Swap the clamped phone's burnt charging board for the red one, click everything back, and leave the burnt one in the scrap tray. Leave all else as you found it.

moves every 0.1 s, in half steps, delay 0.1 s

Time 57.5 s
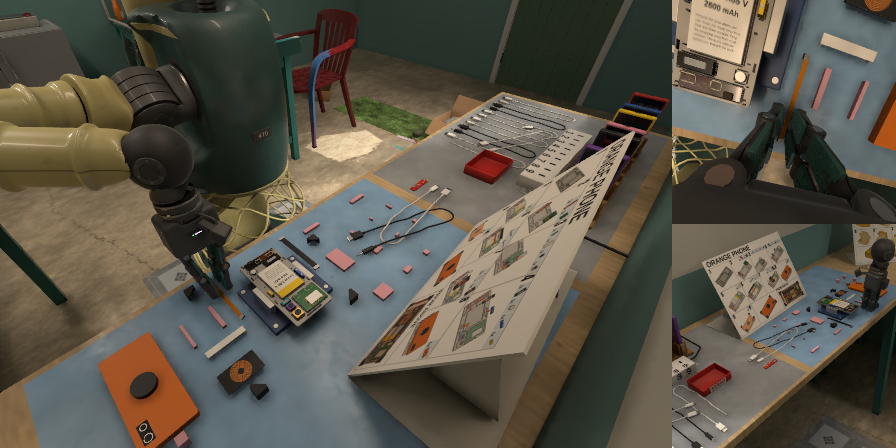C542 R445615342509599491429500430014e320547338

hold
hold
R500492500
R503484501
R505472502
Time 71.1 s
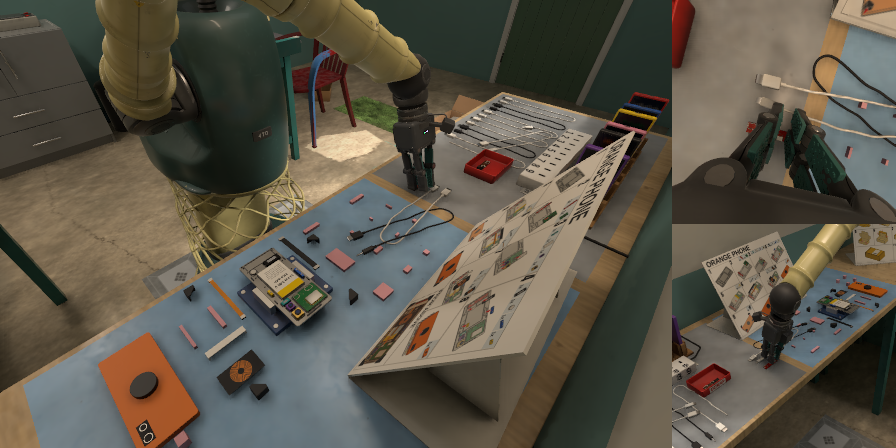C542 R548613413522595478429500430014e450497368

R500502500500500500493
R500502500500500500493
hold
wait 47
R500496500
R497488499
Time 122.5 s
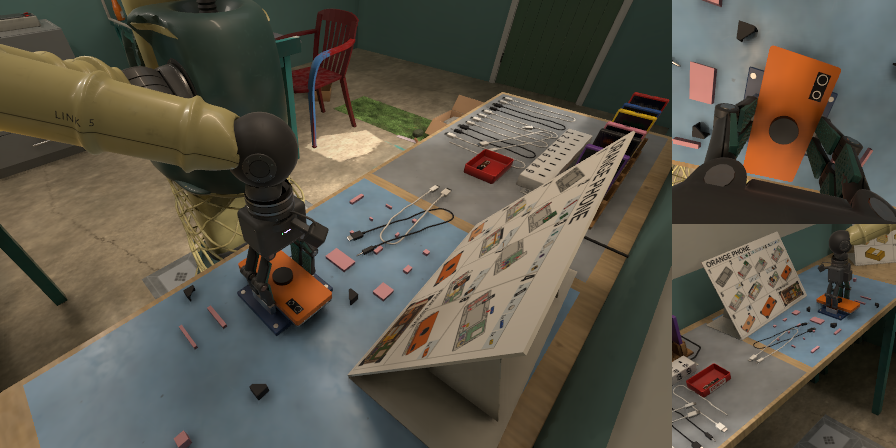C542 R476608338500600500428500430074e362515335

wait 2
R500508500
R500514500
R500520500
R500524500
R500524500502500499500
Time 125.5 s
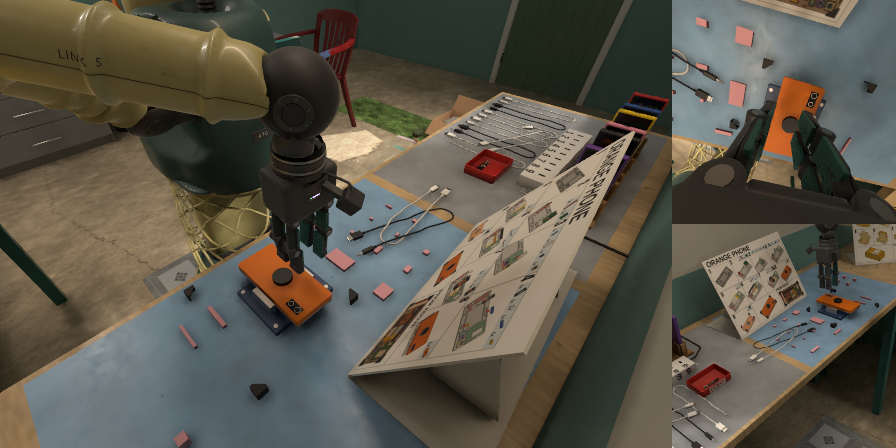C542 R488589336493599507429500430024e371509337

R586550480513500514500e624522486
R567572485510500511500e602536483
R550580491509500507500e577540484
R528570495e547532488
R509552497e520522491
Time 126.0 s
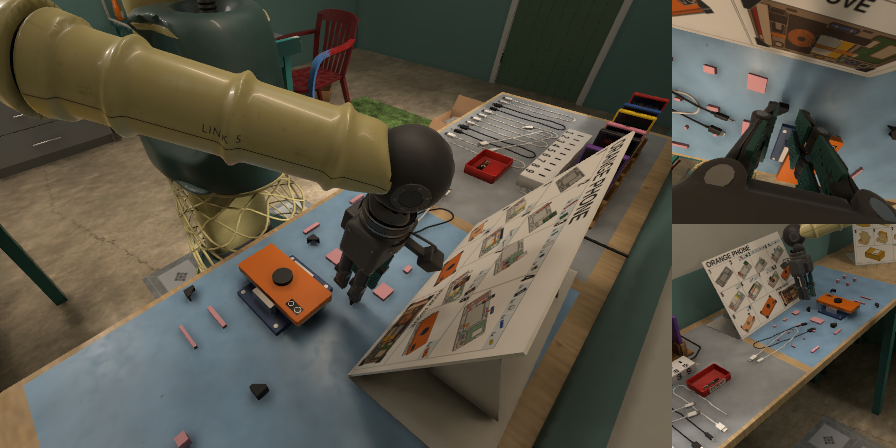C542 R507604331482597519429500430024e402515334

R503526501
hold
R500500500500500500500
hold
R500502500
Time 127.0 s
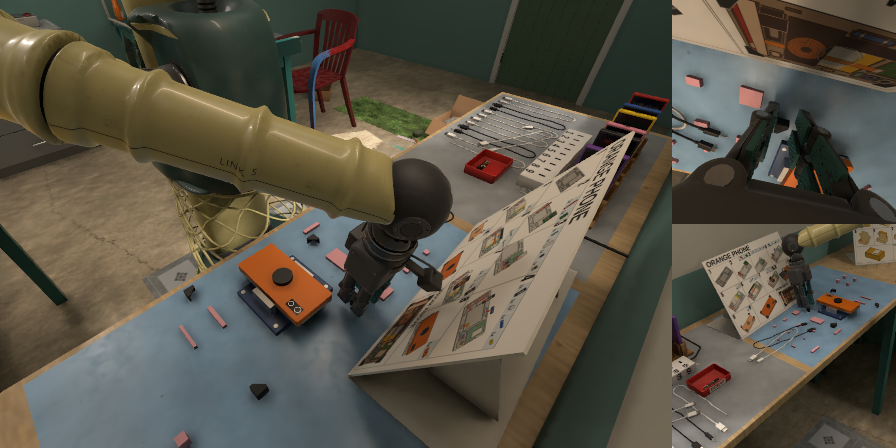C542 R508612331482597519429500430025e405518333

R500508500
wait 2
R501500502
hold
R500500500500502500485
hold
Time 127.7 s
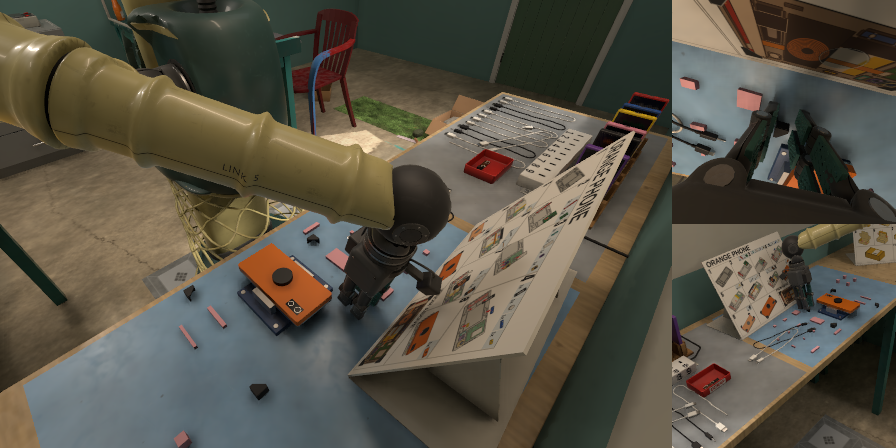C542 R508613331482597519428500430024e405519332

hold
hold
R501498502
R501492502
R501486502
R500476500
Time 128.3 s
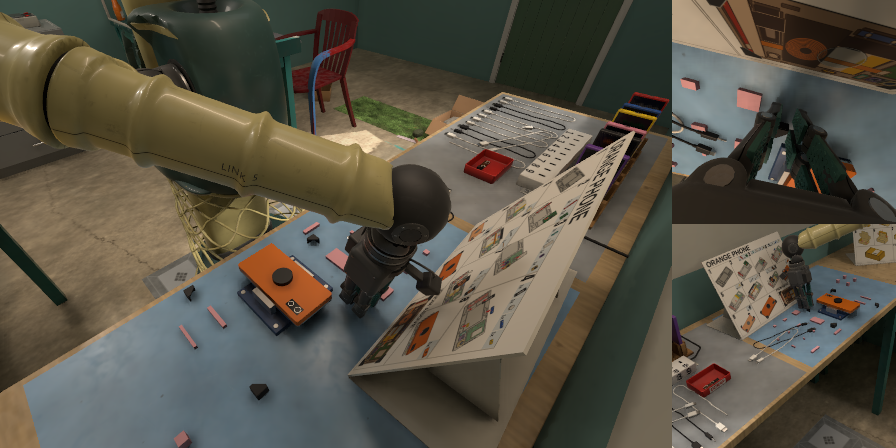C542 R508613331482597519428500431017e405518333

R497464499e491490503
R492446496e482486504
R483438493e475480507
R468458488500498500500e465488504
R458490483e461500497
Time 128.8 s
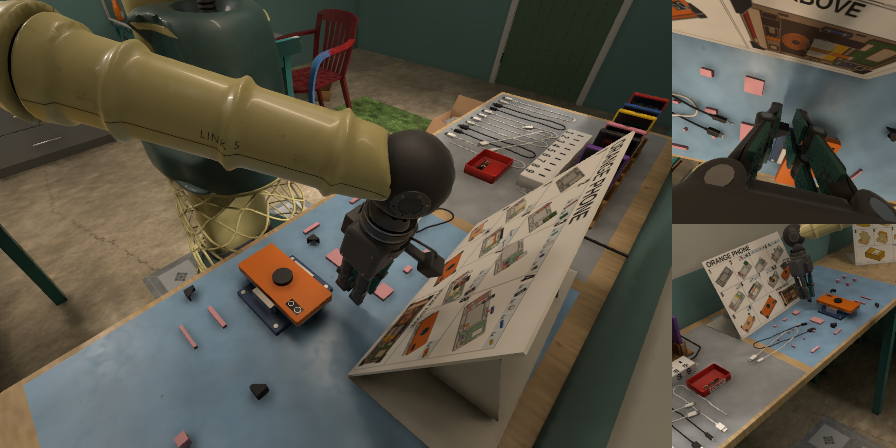C542 R506601330482597519428500431017e401514334

R466512482e470508493
R482518490
R492514496
hold
hold
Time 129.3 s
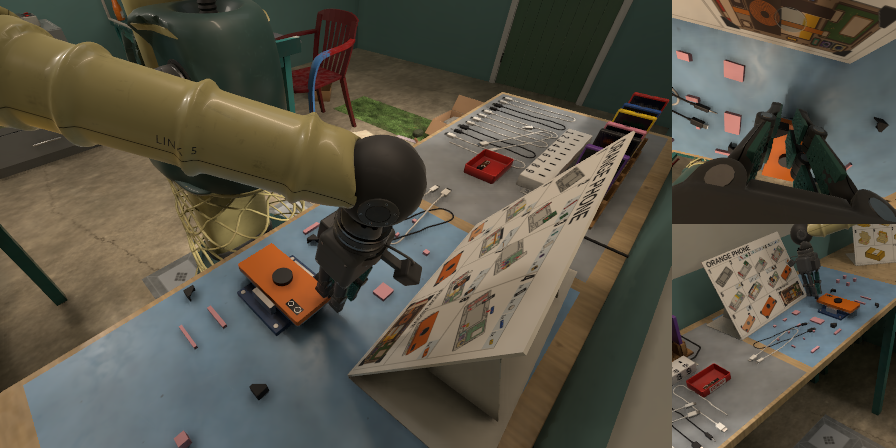C542 R499602327482597519429500430017e394516333

hold
R501506502
R499512503
R498514501
R500512500
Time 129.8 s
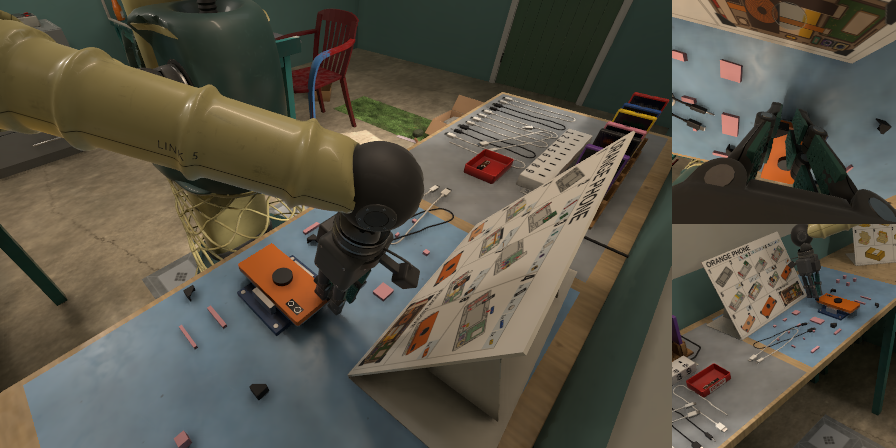C542 R498604327482597519429500430017e394516333

R501510502
R501508502
hold
hold
R500508500
R500514500
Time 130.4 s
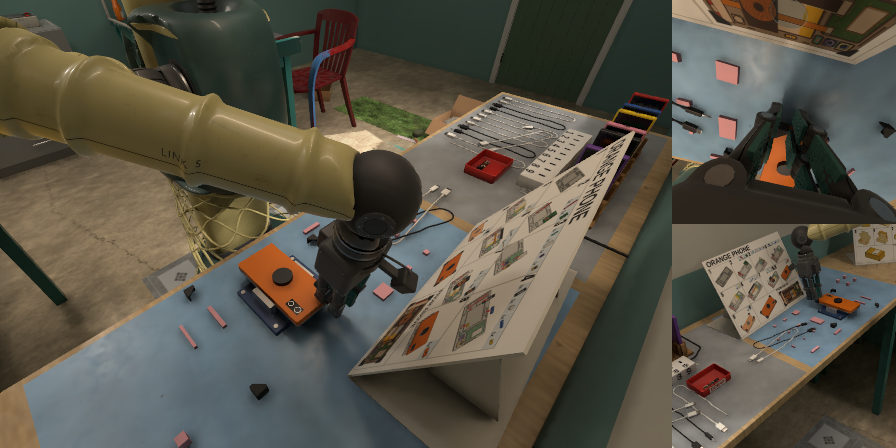C542 R498606327482597519429500430017e395516332

R500518500
R501522502
R501522502
hold
R500514500e496510495
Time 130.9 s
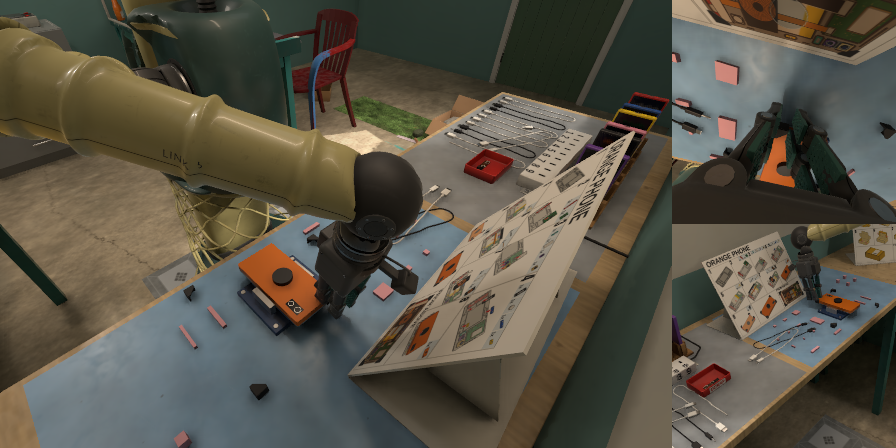C542 R498607327482596519429500430017e395517332

R500508500
R500502500
R501498502
hold
hold
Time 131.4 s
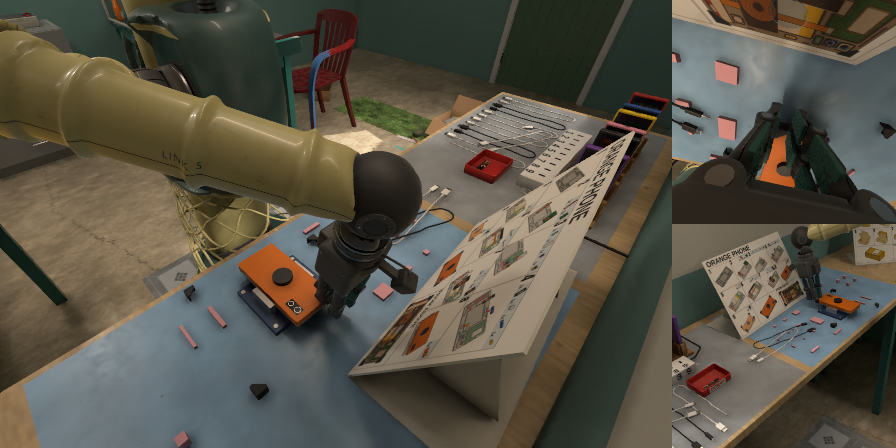C542 R498606327482597518429500430017e395517332

R501498502500500500510
R501498502500500500507
hold
R500498500
hold
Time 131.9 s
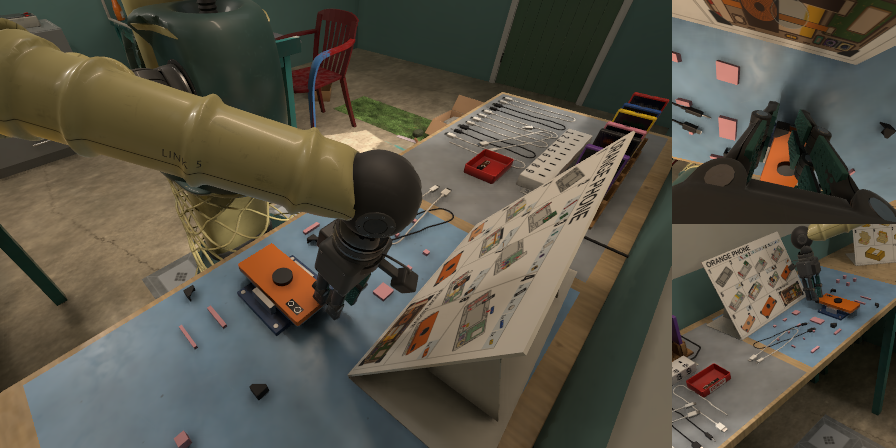C542 R498606327482597518429500430024e395517332

hold
hold
R500492500
R499486498
R491478486
R479476469
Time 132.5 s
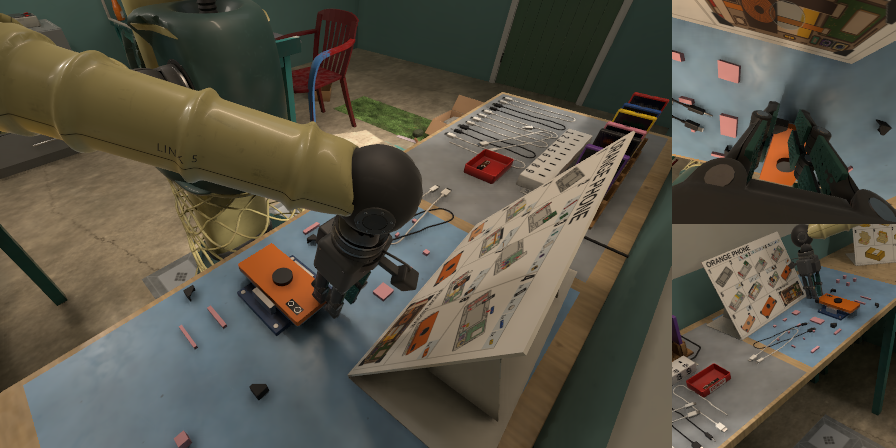C542 R498604326482597518429500430024e394516333

R460484446e463510492
R446496426e456520488
R441506417e456522488
R441512417e460524489
R445520422e466524488
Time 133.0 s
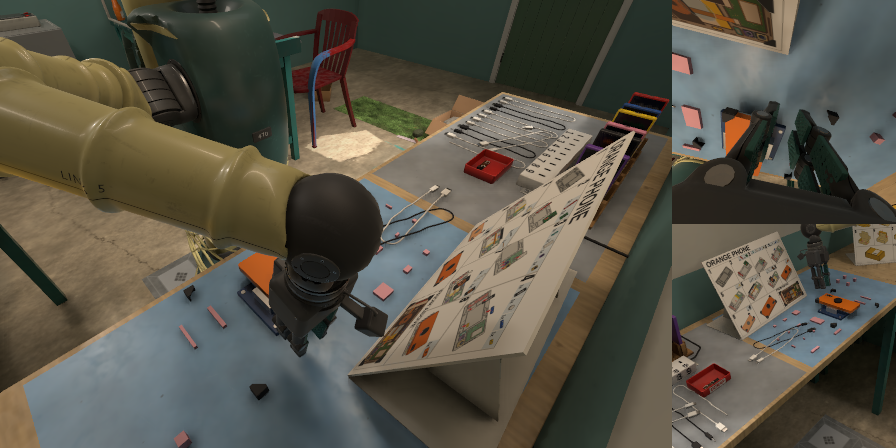C542 R485602308482597519428501430024e384519331

R450528429e473526488
R465530449e482522491
R479526471
R492514488
hold
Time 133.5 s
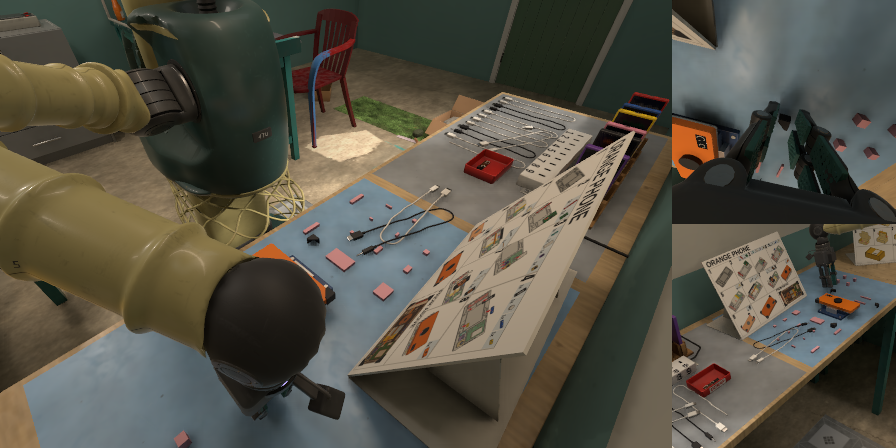C542 R475609294482597519429500430024e378525328

hold
R501500502
hold
R501506502
R503512501500502500500
R501514502
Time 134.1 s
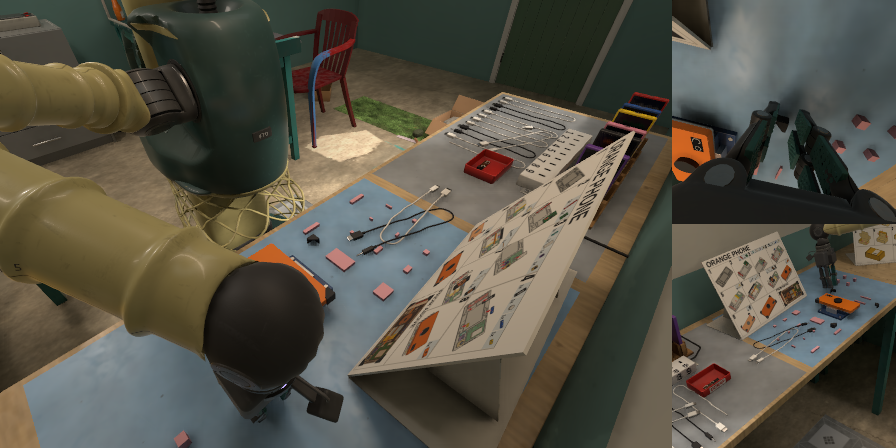C542 R475610294482597519428500430024e378526328

R501512502
R501510502
R501508502
hold
R500500500
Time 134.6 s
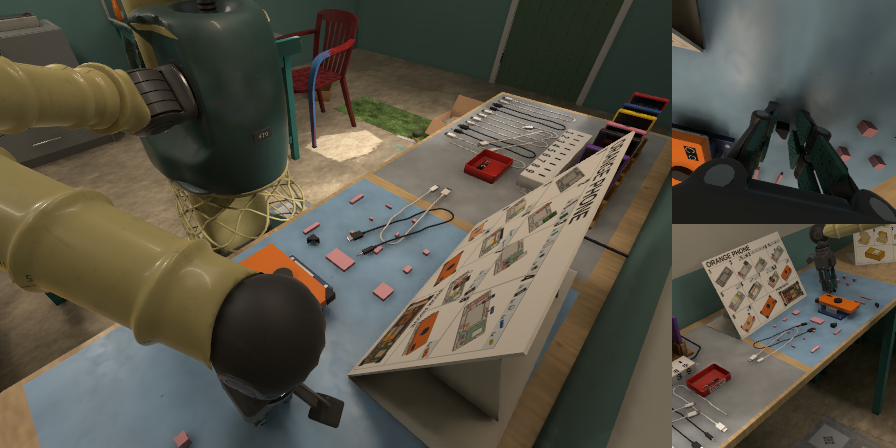C542 R475613294482597519428500431024e378526327

hold
hold
R501500502500500500485
hold
hold
hold
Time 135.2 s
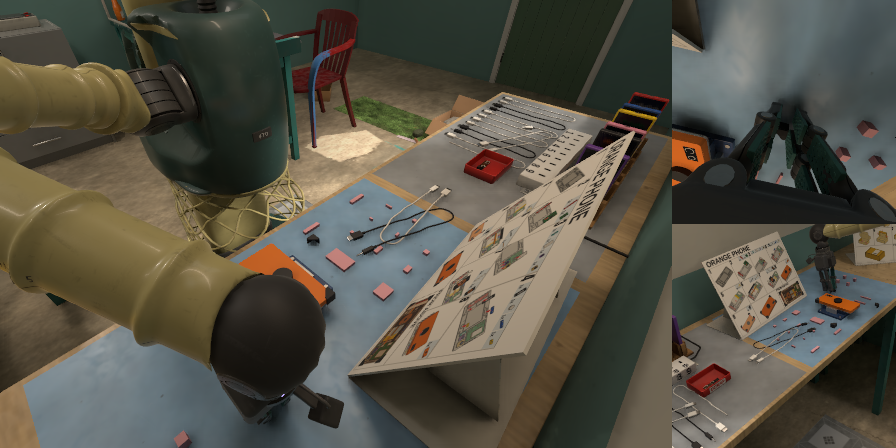C542 R475614294482597519428500431017e378527327

R500498500
R500492500
R501486504
R508474516
R518462532e502484506
R529450551e508476510
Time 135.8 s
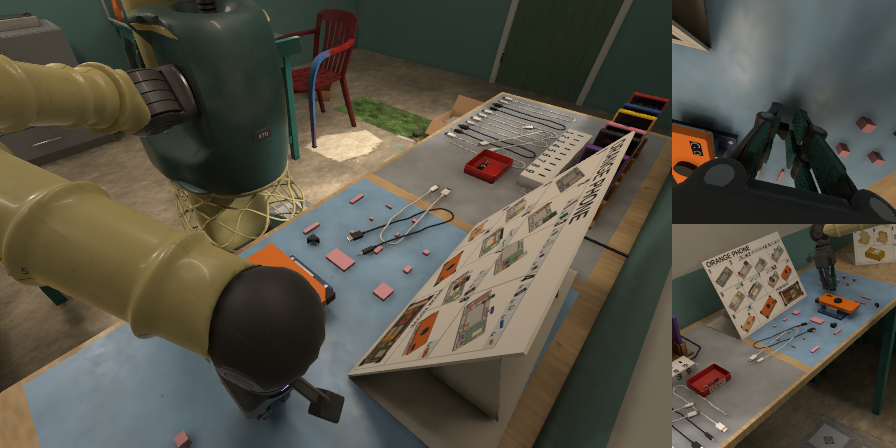C542 R476611295482597519428500431017e378525328

R536446568500498500500e515468514
R542456577e522468515
R541472575e525476512
R529502551e520492503
R515524524e513506495
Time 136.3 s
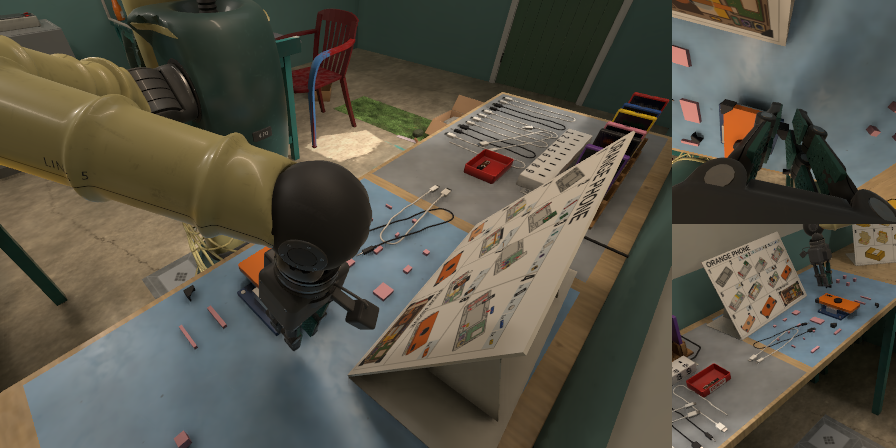C542 R485599313482597518429500430017e382517332

R505522509
R501506502500500500500
R501498502
R501498502
R500502500
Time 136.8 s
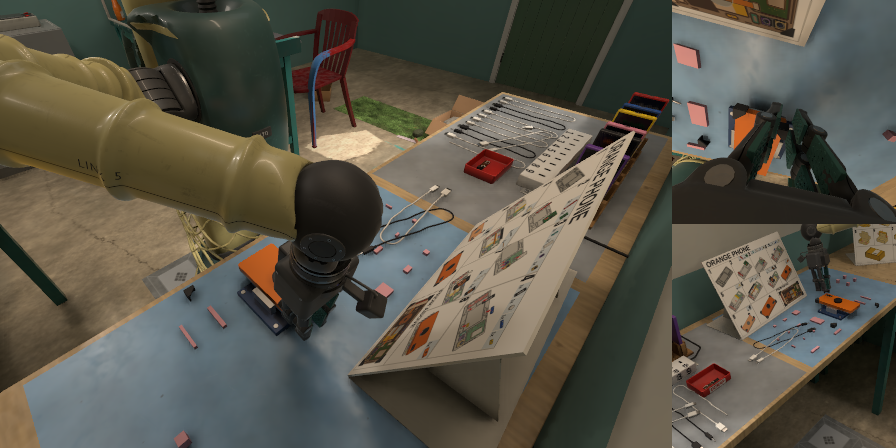C542 R487602316482597518429500430017e384518331

R500506500
R501512502
R501514502
R501516502
R501512502
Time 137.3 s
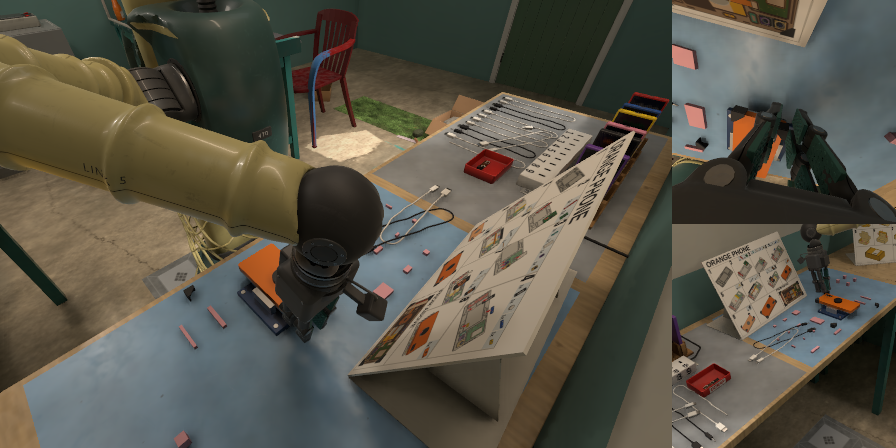C542 R487604316481597518429499430017e385518331

R501508502
hold
hold
R500508500
R500514500
